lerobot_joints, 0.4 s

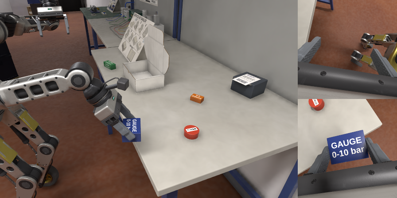R joints 75 35 -56 49 -120 66 6, 701 -352 130, 58 2 -82, 4 -100 0, 74. L joints 59 70 -18 134 -63 92 -3, 302 190 279, 20 -54 -82, -94 -35 0, 110. Torso joints 405. Base. Camera 759 -848 528, 0 85 -52, 100 0 -1
{"right_j1.pos": 75.2, "right_j2.pos": 34.8, "right_j3.pos": -55.5, "right_j4.pos": 49.1, "right_j5.pos": -120.2, "right_j6.pos": 65.8, "right_j7.pos": 6.5, "right_grip.pos": 68, "left_j1.pos": 58.9, "left_j2.pos": 69.8, "left_j3.pos": -18.0, "left_j4.pos": 133.9, "left_j5.pos": -63.2, "left_j6.pos": 92.2, "left_j7.pos": -3.2, "left_grip.pos": 100, "t1.pos": 405.0, "forward.pos": 0.0, "left.pos": 0.0, "turn_left.pos": 0.0}

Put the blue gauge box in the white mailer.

{"right_j1.pos": 75.4, "right_j2.pos": 34.2, "right_j3.pos": -55.7, "right_j4.pos": 48.4, "right_j5.pos": -120.3, "right_j6.pos": 65.8, "right_j7.pos": 6.3, "right_grip.pos": 59, "left_j1.pos": 58.8, "left_j2.pos": 69.7, "left_j3.pos": -18.1, "left_j4.pos": 133.7, "left_j5.pos": -63.3, "left_j6.pos": 92.2, "left_j7.pos": -3.4, "left_grip.pos": 100, "t1.pos": 405.0, "forward.pos": 77.4, "left.pos": 4.6, "turn_left.pos": 6.6}
